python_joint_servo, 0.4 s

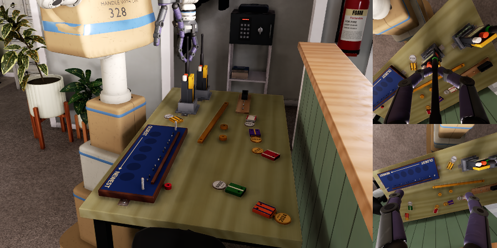R joints 131 10 -105 103 -73 37 93, 341 -109 333, 0 0 -100, 0 100 0, 126, tips 0 -74 146, 0 74 147. L joints 114 13 -107 130 -67 11 96, 266 132 206, 0 0 -100, 34 94 0, 8, tips 0 13 145, 0 -12 146. Torso joints 619. Base. Camera 920 -1023 533, -45 79 -42, 87 50 1
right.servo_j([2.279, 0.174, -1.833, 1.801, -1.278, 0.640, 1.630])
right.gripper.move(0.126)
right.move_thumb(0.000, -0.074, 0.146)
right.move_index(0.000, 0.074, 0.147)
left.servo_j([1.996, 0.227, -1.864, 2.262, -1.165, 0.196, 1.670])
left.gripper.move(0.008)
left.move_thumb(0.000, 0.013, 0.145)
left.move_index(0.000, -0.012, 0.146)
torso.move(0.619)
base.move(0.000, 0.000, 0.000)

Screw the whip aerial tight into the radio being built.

left.servo_j([2.009, 0.222, -1.881, 2.262, -1.147, 0.197, 0.781])
left.gripper.move(0.000)
left.move_thumb(0.000, -0.001, 0.138)
left.move_index(0.000, 0.011, 0.134)
